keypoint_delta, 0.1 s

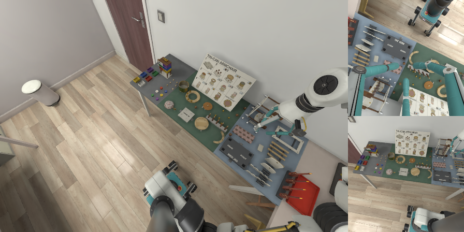R 393 525 200, 0 100 0, -68 0 74, 37, tips 0 -25 200, 21 13 200, -22 13 200. Base. Camera 1773, 0 89 45, 100 1 0

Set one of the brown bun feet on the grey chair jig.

R501500500503500496497500503t500501500i500500500m500500500 B511516503
